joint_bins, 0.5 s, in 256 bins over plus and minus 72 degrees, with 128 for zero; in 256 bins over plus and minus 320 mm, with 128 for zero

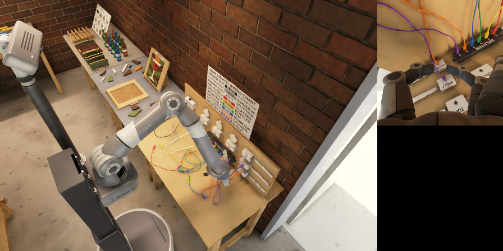R joints -5 61 -43 107 -58 -63 28, 637 -197 1007, 48 19 -86, 35 85 39, 23, tips 0 -25 158, 30 124 158, 0 22 160, -30 124 158. Torso joints 987. Base. Camera 19 -713 2280, 38 56 -74, 83 -56 0

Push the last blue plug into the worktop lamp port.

103 126 129 151 120 171 162 40 128 128 128 128 129 127 128 128 128 128 128 128 128 128 128 128
